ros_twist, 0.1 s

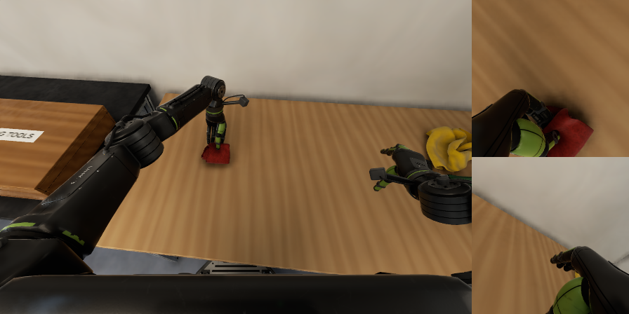R 373 -437 935, 31 -15 -94, 85 -40 35, 96, tips 15 -12 123, 21 105 124, 4 106 125, -12 107 122, -28 105 102. L 536 67 845, -68 13 -72, -71 12 69, 2, tips 17 -42 123, 20 -59 125, 4 -57 125, -12 -53 122, -27 -54 109. Base. Head 0 54. Camera 95 -3 1389, 58 0 -81, 0 -100 0

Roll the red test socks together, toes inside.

right_twist: {linear: {x: 0.000, y: 0.000, z: 0.000}, angular: {x: 0.00, y: 0.00, z: 0.00}}
right_gripper: {position: 0.096}
right_thumb: {thumb_x: 0.000, thumb_y: 0.000, thumb_z: 0.000}
right_index: {index_x: 0.000, index_y: 0.000, index_z: 0.000}
right_middle: {middle_x: 0.000, middle_y: 0.000, middle_z: 0.000}
right_ring: {ring_x: 0.000, ring_y: 0.000, ring_z: 0.000}
right_little: {little_x: 0.000, little_y: 0.000, little_z: 0.000}
left_twist: {linear: {x: 0.017, y: 0.002, z: -0.016}, angular: {x: 0.00, y: 0.00, z: 0.00}}
left_gripper: {position: 0.000}
left_thumb: {thumb_x: 0.000, thumb_y: 0.000, thumb_z: 0.000}
left_index: {index_x: 0.000, index_y: 0.000, index_z: 0.000}
left_middle: {middle_x: 0.000, middle_y: 0.000, middle_z: 0.000}
left_ring: {ring_x: 0.000, ring_y: 0.000, ring_z: 0.000}
left_little: {little_x: 0.000, little_y: 0.000, little_z: 0.000}
cmd_vel: {linear: {x: 0.000, y: 0.000}, angular: {z: 0.00}}
head: {pan: 0.00, tilt: 0.00}
